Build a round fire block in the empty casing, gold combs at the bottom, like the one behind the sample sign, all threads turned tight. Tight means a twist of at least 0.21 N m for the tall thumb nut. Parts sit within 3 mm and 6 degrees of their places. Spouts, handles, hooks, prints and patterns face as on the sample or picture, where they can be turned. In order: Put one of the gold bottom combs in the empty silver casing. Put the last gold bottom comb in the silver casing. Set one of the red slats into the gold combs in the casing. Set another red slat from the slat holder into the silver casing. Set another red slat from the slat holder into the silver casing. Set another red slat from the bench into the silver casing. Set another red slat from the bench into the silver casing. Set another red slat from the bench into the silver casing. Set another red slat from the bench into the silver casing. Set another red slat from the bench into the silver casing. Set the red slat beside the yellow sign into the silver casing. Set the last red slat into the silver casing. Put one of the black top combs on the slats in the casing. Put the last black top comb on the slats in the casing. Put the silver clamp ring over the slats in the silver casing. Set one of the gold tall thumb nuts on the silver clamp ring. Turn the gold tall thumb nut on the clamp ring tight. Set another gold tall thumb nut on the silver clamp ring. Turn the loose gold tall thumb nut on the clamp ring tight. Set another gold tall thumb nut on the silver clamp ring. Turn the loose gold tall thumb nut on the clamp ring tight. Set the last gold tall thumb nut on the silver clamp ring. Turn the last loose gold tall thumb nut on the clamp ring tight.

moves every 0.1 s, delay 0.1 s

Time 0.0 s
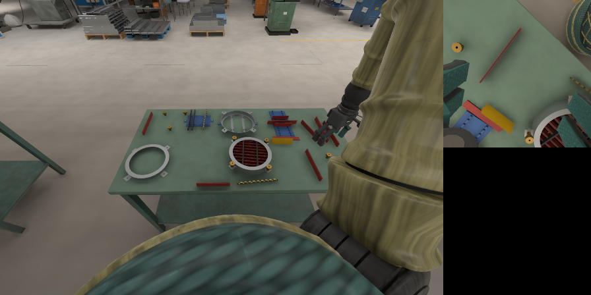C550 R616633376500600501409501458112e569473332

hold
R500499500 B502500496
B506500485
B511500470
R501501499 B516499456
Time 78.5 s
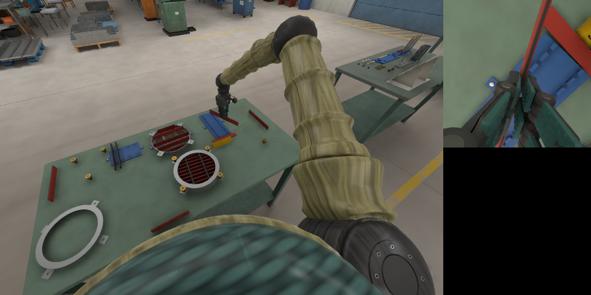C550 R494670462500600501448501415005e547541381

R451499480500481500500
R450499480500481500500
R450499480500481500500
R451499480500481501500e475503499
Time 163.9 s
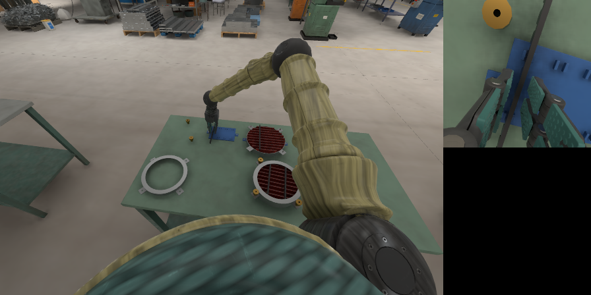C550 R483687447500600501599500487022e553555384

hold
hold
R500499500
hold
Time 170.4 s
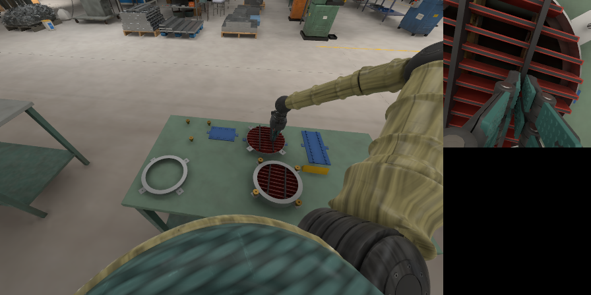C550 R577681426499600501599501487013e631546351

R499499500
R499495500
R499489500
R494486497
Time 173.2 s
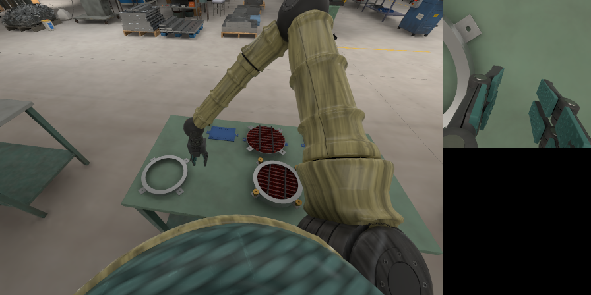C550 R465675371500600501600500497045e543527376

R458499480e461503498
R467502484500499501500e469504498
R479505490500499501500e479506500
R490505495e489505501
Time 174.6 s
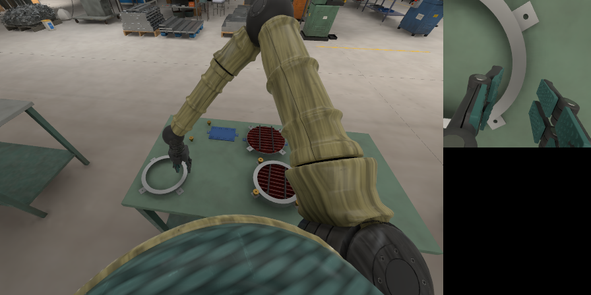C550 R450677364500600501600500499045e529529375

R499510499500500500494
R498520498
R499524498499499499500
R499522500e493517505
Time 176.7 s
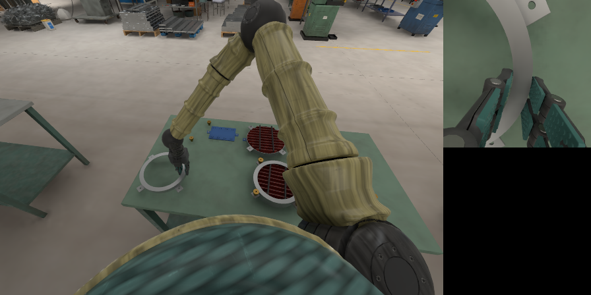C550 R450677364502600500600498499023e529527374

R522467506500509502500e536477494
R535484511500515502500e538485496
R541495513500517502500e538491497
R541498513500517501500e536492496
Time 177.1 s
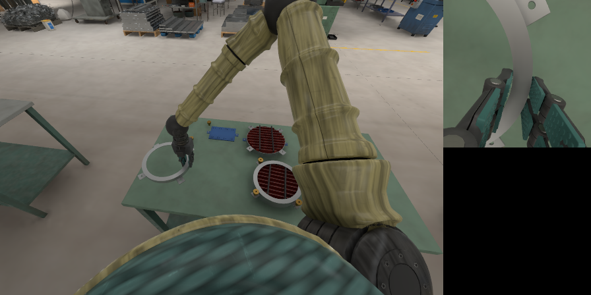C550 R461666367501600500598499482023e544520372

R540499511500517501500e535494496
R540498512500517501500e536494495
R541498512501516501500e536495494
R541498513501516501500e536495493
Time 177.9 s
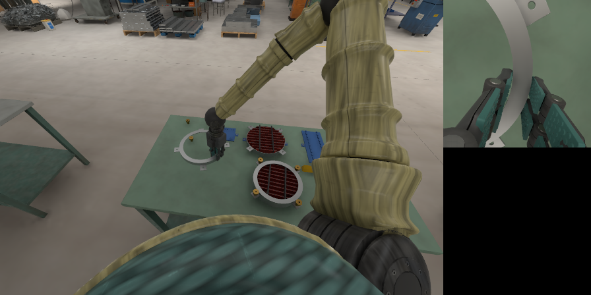C550 R497666379501600499575499434023e575516367

R540499512501516501500e534497488
R540498513501516500500e534499488
R540497512501517500500e533500487
R540498512502517500500e532500486
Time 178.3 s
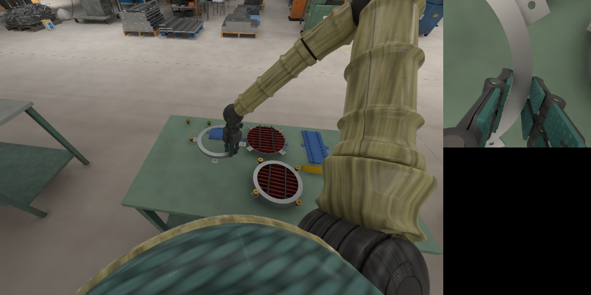C550 R515666385501600498555498416023e590516362

R540498512502516501500
R540498513502516501500
R540498513502517500500
R540498512502517499500e528501484
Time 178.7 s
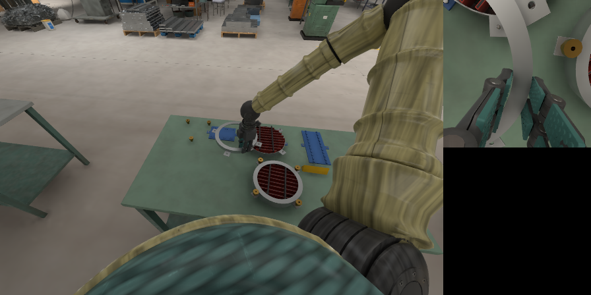C550 R531666390500600498534498406023e602516358

R540497512502516500500
R540497513502516500500
R540498513501517500500
R537500512502516499500e519504487
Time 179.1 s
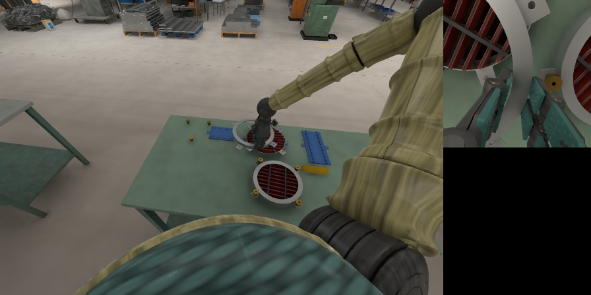C550 R549666396499600498508498400023e614518351

R529508509502512499500e513505493
R520516507502508499500e502508503
R510520503502504499500e497509508
R502516502e494506508
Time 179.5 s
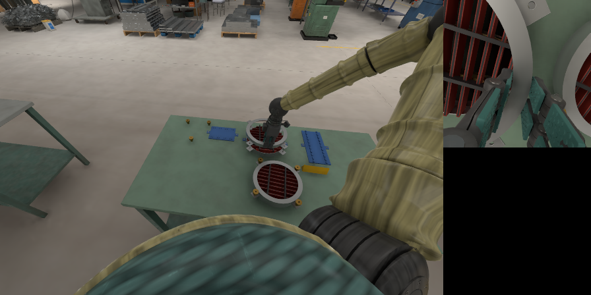C550 R562670400499600497488497401023e621522348

R499508500e494501505
Re496498502
hold
hold
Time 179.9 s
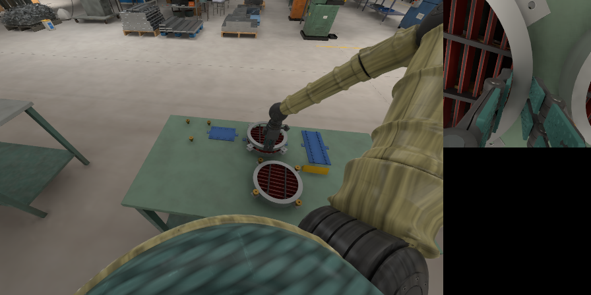C550 R563675400500600498487498401023e620525350

hold
R500498500503500500500
R500498500
R499500500503500499500
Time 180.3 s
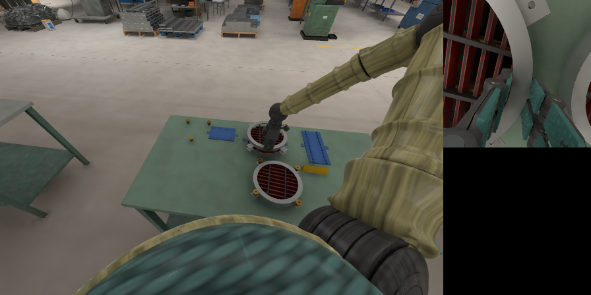C550 R563676400499600499487499401023e620524350

R499503500503501499500
R499503500503501500500
R500502500503500500500
hold
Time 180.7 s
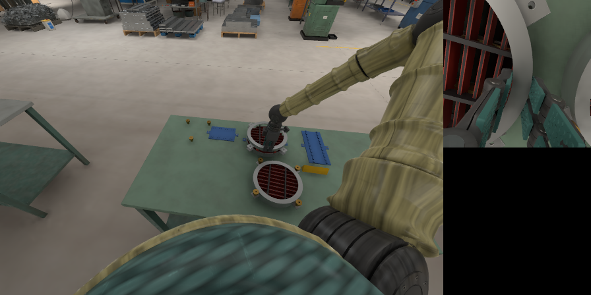C550 R563677400500600500486500401023e619524351

hold
hold
hold
hold
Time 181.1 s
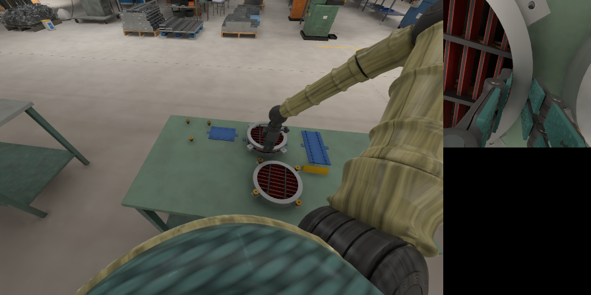C550 R563678400499600501486501401023e618524352

R499497500
hold
hold
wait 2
R499499499
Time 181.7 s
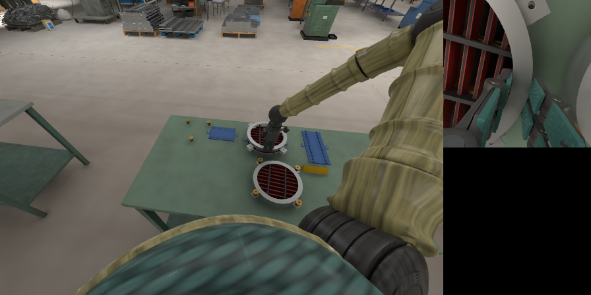C550 R563678400499600501486501401023e618524352

hold
R499500500501500499500
R500500500
R500500500
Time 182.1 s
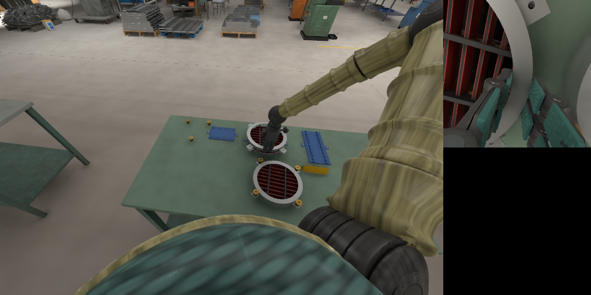C550 R563679400500600500486500401023e618525353

R500500500
R500501499
R499501499
R499502500
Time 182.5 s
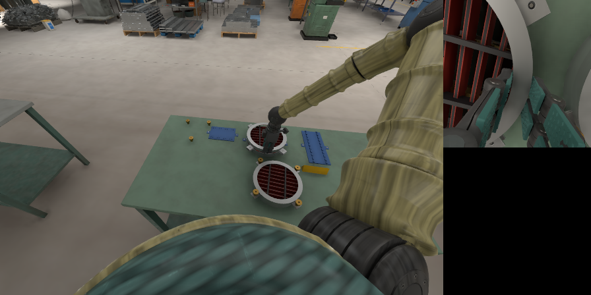C550 R563680400500600500486500401023e617525353

R499502500502500500500
R500502500
R500501500
hold
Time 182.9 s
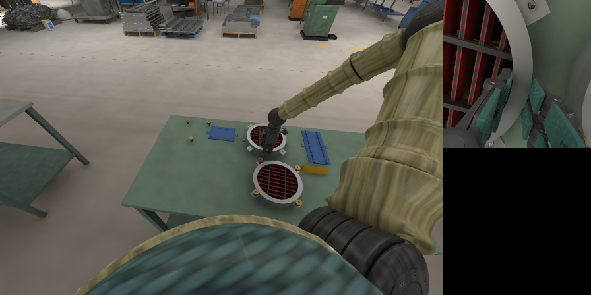C550 R563682401500600500486500401023e617526354

R499498499
hold
hold
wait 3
R500498500502500500507
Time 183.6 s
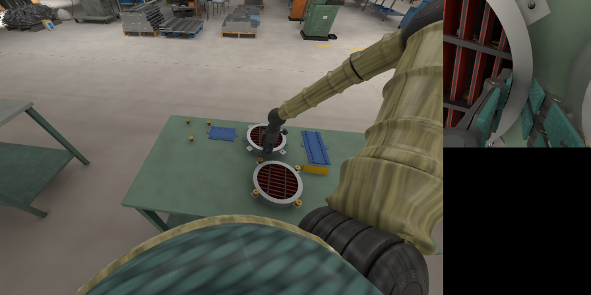C550 R563681400500600500486500401023e616526354

hold
R499499500499500500510
R499499500499500500506
hold
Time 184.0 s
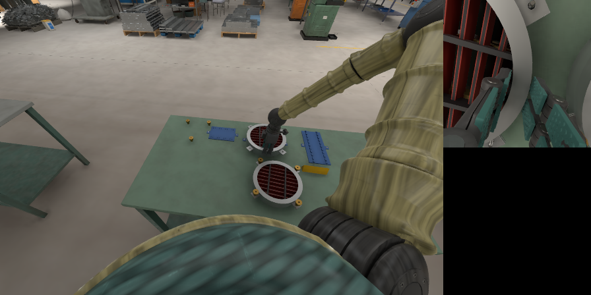C550 R563681401499600500486500401033e617527354

hold
hold
hold
R500493499
R498486500
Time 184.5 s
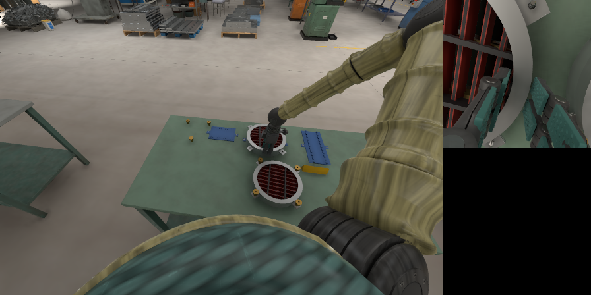C550 R563681401499600501486500401029e617526354

R490484506500497500500
R481487514500494499519e493500505
R471493523500491499500e483507515
R463497530500489500500
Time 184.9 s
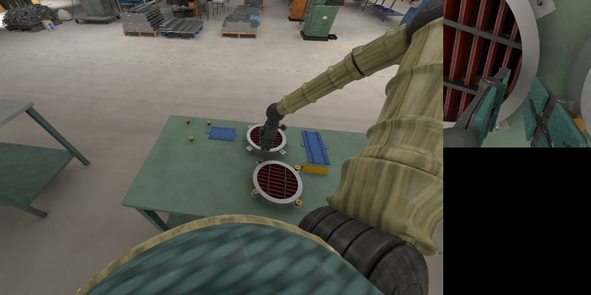C550 R559675404500600501491501400030e616524354

R459499531500488500500
R458498531500487500500
R459498531500487500500e472514521
R460498531500487501500e474515519
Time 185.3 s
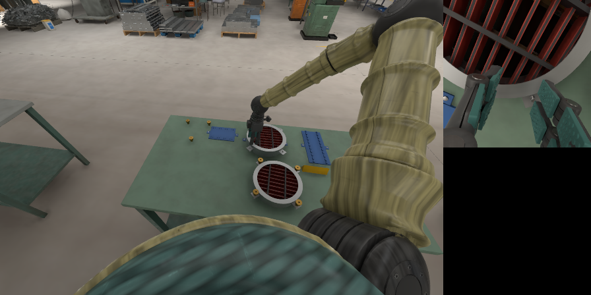C550 R542675417500600500509500400048e602528363

R460499532501488501500e471514518
R460499532501488500500e469513517
R459499531501487500500e469516517
R459498531501487501500
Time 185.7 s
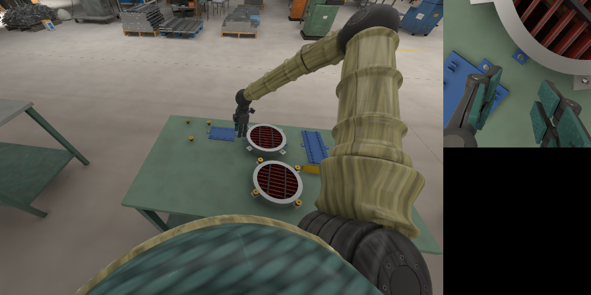C550 R521674432501600500530500405048e585536373

R460499531501488501500
R460499532501488500500
R460499531501488500500
R459498531501487500500e466522512
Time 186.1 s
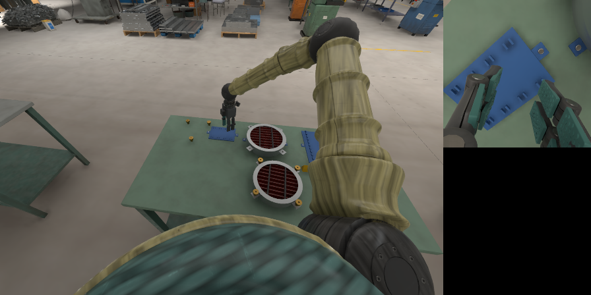C550 R505674444500600500546500411048e573542378

R460498531501487500500
R461499532501488501500
R462499531501489501500
R465499527501489500500
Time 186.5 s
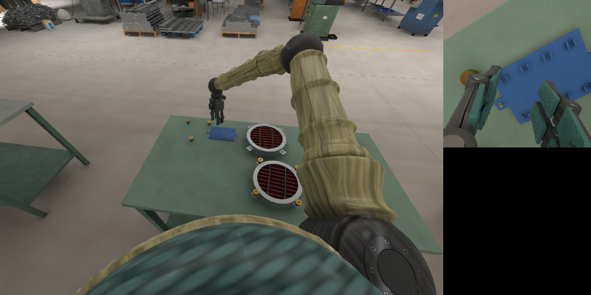C550 R487674458500600500562500422048e557552383

R473499521501491500500
R483499514501495500500
R492499507501498500500
hold
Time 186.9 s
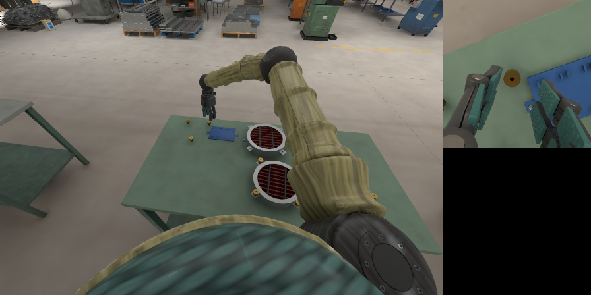C550 R475673467500600500572500430048e543561385

hold
hold
R499508499501500500494
R499518500e499513501
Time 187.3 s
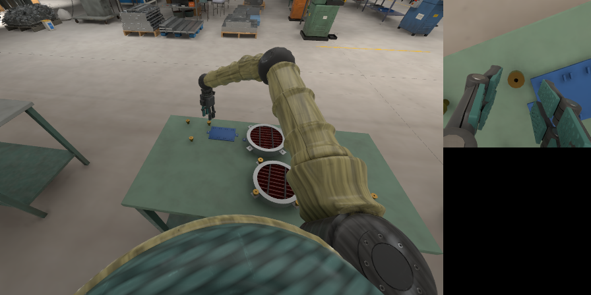C550 R475674468500600501572500431048e543562385

R499524500500499500500
R500523500
R500519499
R500512499
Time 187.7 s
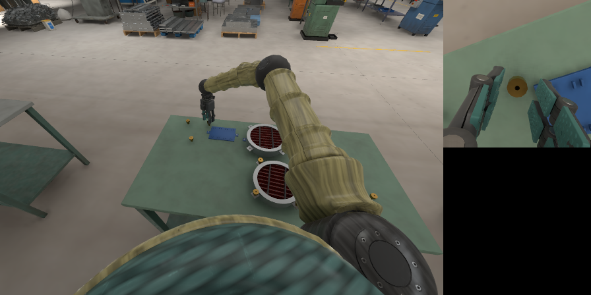C550 R474684467500600500573500431042e541569385

R500505499
R500501500
hold
R500499500500500500460
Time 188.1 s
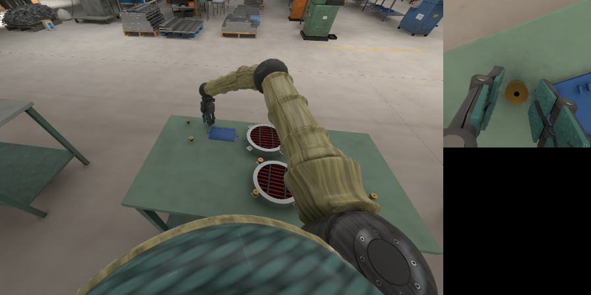C550 R475686467500600501573500431042e541570385

R500499500500500500460
R499499500500500500462
hold
hold
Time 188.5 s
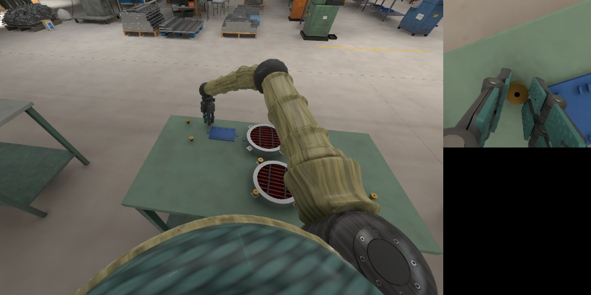C550 R474686468500600501573500431025e540570385

hold
R500493498
R501485496
R503478488
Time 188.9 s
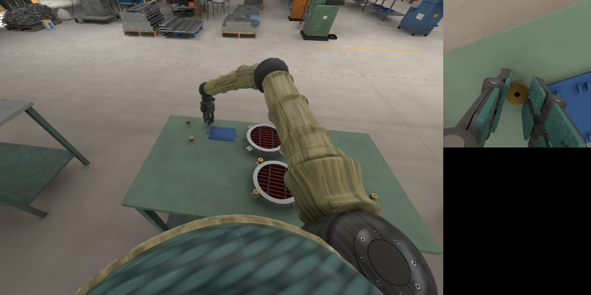C550 R475683467500600501573501431024e542567385

R505475478
R508469472500499500500e528464495
R515467470499496500500e535465493
R529475477499489500500
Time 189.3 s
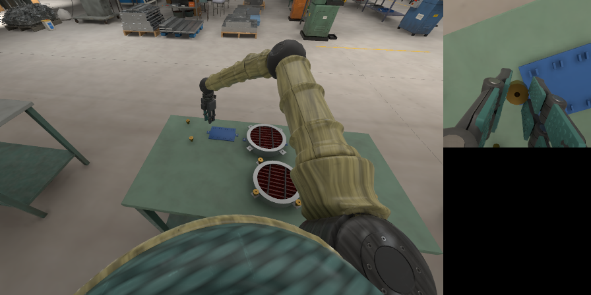C550 R478673458500600502574501432024e549556384

R543487488499483500500
R550496496499479500500
R552500499499477500500e546501492
R552500500500477500500e547505491
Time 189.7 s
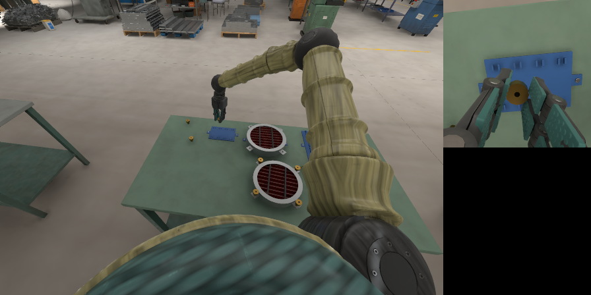C550 R499668453499600501591501458024e573548380

R552499500500477500500e544505490
R550498499500478499500e541505489
R550499499500478499500
R551500500500477500500
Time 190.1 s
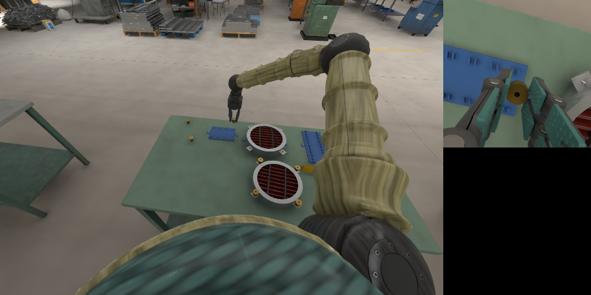C550 R519668454499600501599501487024e588550377

R550500500500477500500
R547501500500479500500
R541504499500482500500e528509488
R526510499500488499500e516511494
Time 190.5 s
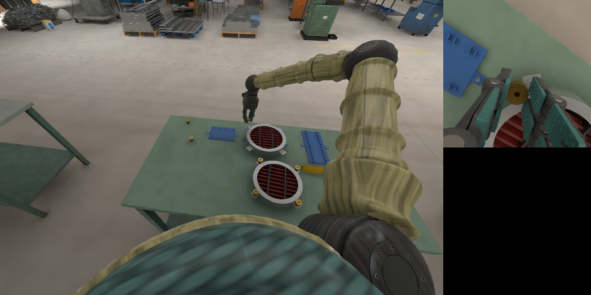C550 R541668454498600501598501520024e604552371

R512514500500494499500
R502509500
hold
hold
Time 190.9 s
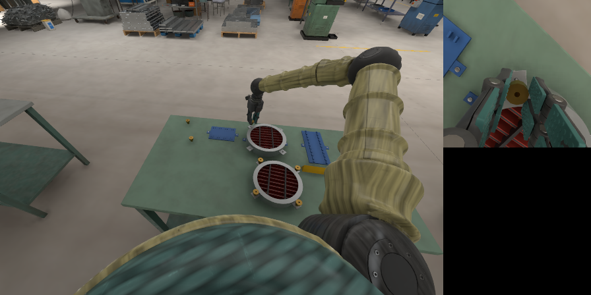C550 R546673454499600501596501529024e608556369

hold
R499500500
R499502500
R499503499
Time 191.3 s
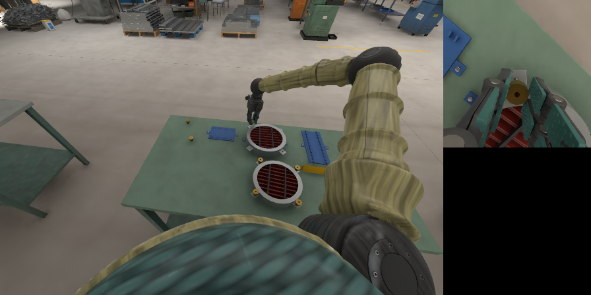C550 R546673454499600501596501528024e608556369

R499503499
R499504499
R499505499
R499505499
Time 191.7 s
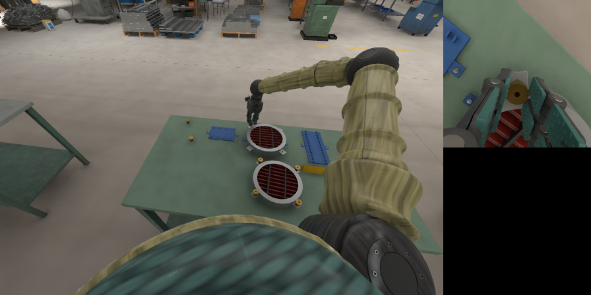C550 R546675454499600501596501528024e608556370

R499504500
R500503500
R500501499
R499499499
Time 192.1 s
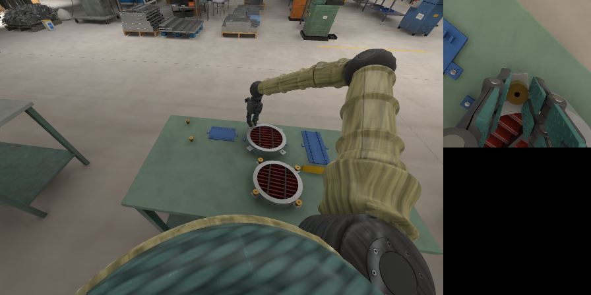C550 R546677454499600501596501528024e607557370

hold
hold
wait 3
R499499499500513500500
R499499499500528499500
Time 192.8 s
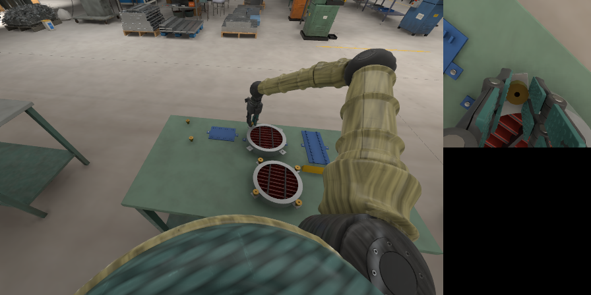C550 R546677454499600501598501520024e606557370

R499499499500539499500
R499499499500547500500e494493502
R499499499500550500500
R500499499500551500500
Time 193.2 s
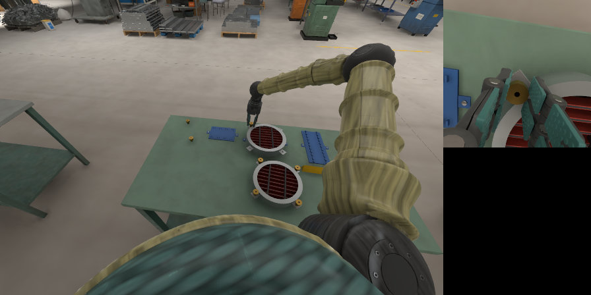C550 R546677454500600501589501455024e603553371

R499499499500552499500e490492503
R499499499500553499500
R499499499500553500500
R499499499500552500500
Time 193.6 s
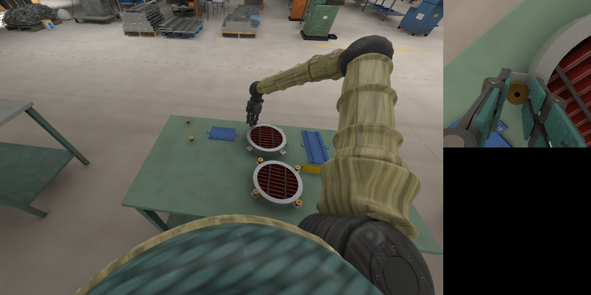C550 R546677454500600501540501408024e600550372

R499499499500553500500e487489503
R499499499500553500500
R499499499500553499500
R499499499499553499500e483489503
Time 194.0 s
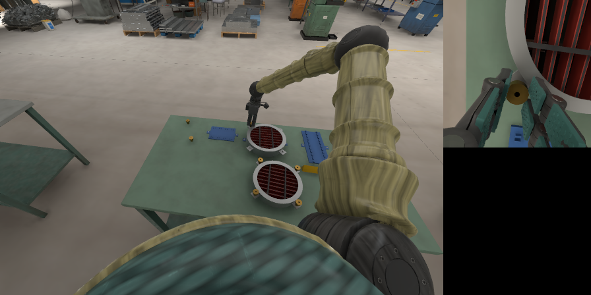C550 R546677454500600500461501408024e594544373

R499499499499552500500
R499499498500552500500
R499499498500552499500
R499499498499553499500e478489503
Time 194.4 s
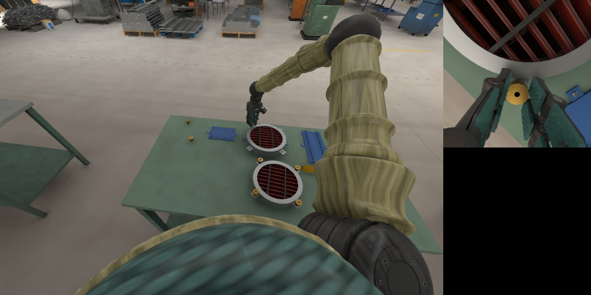C550 R546677454500600500407500464024e586539374

R499499498499552499500
R499499498500552499500
R499499498500552499500e473489503
R499499498499552499500
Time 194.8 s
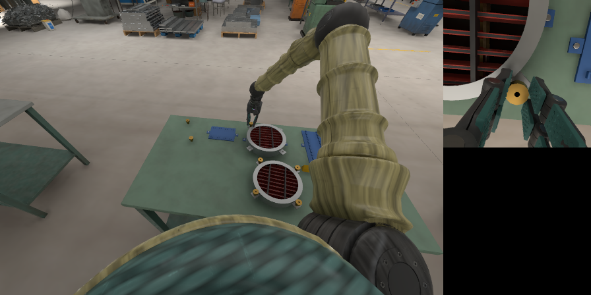C550 R546677454499600500409500542024e575534375

R499499498499553499500
R499499498499553499500e471493502
R499499498499552499500
R499499498499552499500
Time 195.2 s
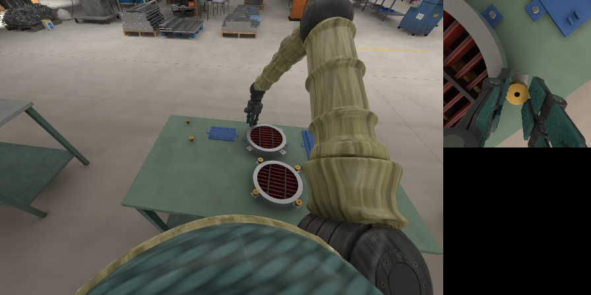C550 R546677454499600500476500597024e561529376

R499499498499552499500
R499499498499553499500e468497501
R499499498499553499500
R499499498499553499500
